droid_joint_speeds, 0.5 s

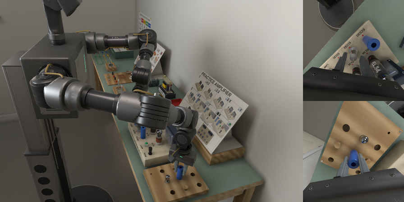R joints 93 27 -125 83 -57 7 89, 571 -279 74, 0 0 -100, -85 53 0, 28. L joints 96 1 -118 112 -62 -4 156, 402 40 109, 0 0 -100, 67 74 0, 39. Torso joints 856. Base. Camera 353 -997 871, 9 85 -51, 100 -8 3

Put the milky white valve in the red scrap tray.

[-0.01, 0.00, 0.00, -0.02, 0.01, 0.00, -0.01, 1.00, -0.02, -0.01, -0.01, -0.03, 0.00, 0.00, -0.02, 1.00, 0.000, 0.000, 0.000, 0.000]
